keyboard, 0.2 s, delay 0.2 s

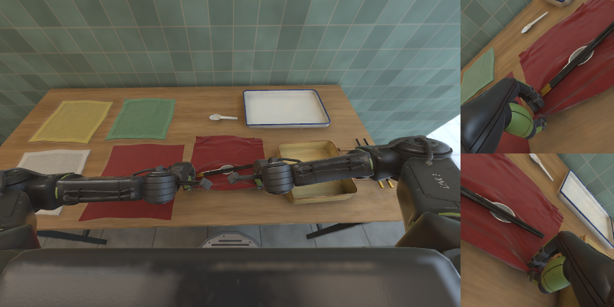R 102 565 240, 5 99 -14, -1 14 99, 0, tips 16 32 123, 23 45 124, 7 45 124, -10 43 56, -22 42 51. L -143 565 235, 2 100 -7, 1 -7 -100, 17, tips 15 -31 124, 24 -63 125, 6 -63 125, -10 -40 66, -22 -39 60. Base. Head 0 57. Camera 586, 0 84 54, 100 0 0

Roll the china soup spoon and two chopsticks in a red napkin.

L> d11 x1
